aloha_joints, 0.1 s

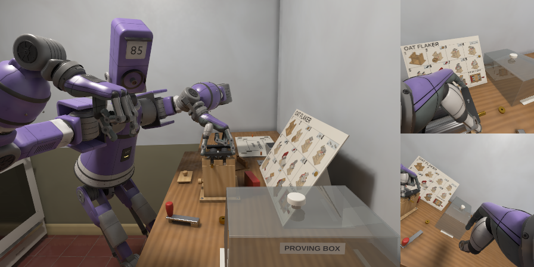R joints 113 75 -36 102 95 -86 4, 487 -340 319, 19 9 -98, 89 41 20, 17, tips 15 24 124, 15 69 125, 7 43 74, -10 40 66. L joints 132 31 -88 121 57 -90 129, 521 3 175, 23 -40 -89, -87 -50 0, 59, tips 15 4 125, 15 -96 126, 6 -45 63, -10 -44 55. Torso joints 370. Base. Camera 911 -657 437, -55 79 -25, 83 56 -6
[2.299, 0.542, -1.538, 2.117, 0.997, -1.577, 2.254, 0.62, 0.015, 0.004, 0.125, 0.015, -0.096, 0.126, 0.006, -0.045, 0.063, -0.010, -0.044, 0.055, 1.964, 1.308, -0.635, 1.785, 1.667, -1.506, 0.064, 0.18, 0.015, 0.024, 0.124, 0.015, 0.069, 0.125, 0.007, 0.043, 0.074, -0.010, 0.040, 0.066, 0.370, 0.000, 0.000, 0.000]

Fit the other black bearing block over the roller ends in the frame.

[2.287, 0.543, -1.545, 2.122, 0.981, -1.574, 2.261, 0.46, 0.015, -0.014, 0.127, 0.016, -0.079, 0.128, 0.006, -0.045, 0.063, -0.010, -0.044, 0.055, 1.964, 1.308, -0.635, 1.785, 1.667, -1.506, 0.064, 0.17, 0.015, 0.025, 0.124, 0.015, 0.069, 0.125, 0.006, 0.043, 0.074, -0.010, 0.040, 0.065, 0.370, 0.000, 0.000, 0.000]
